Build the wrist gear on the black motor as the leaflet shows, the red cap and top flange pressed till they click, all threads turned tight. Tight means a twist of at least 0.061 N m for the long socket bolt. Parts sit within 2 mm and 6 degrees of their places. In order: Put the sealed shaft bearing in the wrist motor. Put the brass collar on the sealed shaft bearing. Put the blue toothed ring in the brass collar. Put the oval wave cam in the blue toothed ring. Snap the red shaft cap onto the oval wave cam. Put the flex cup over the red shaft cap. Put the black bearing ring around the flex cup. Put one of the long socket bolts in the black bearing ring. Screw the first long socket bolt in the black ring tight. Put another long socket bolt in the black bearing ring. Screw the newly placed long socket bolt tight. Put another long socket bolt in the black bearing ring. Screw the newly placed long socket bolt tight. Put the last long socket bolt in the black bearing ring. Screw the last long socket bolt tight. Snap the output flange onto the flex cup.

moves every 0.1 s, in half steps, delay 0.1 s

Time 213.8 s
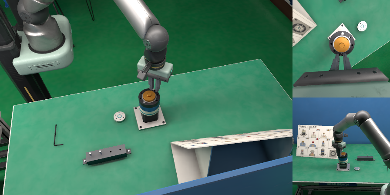C552 R507671394500600500404500530012e449569447

R496500502500436500500
R500500500500488500488
R503500500500546500500
R506500500500590500500
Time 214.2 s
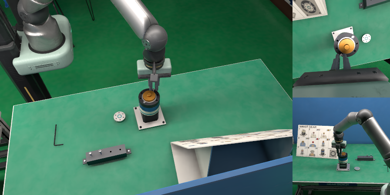C552 R506671394500600500400500498007e446567444

R508500497500608500500
R507500496500612500500e518510519
R507500496499612499500
R505500494499602499500
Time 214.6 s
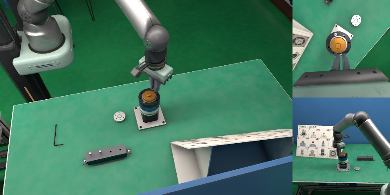C552 R508671394500600501431500573007e450570449

R503500497500562500500
R501500499500514500510
R500500503500456500505
R497500506500410500500
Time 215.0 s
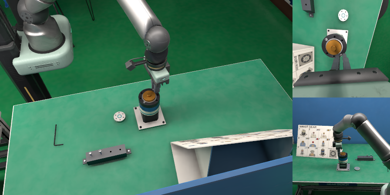C552 R508671393500600500457500590014e453571452

R493500504500390500500
R494500503500388500500
R493500502500390500500
R493500502500396500500
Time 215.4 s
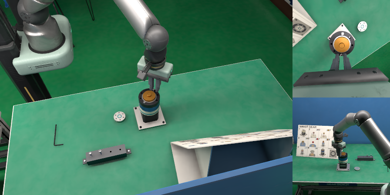C552 R507671394500600500404500529012e449569447

R496500502500436500500
R500500500500488500488
R503500500500546500500
R506500500500590500500
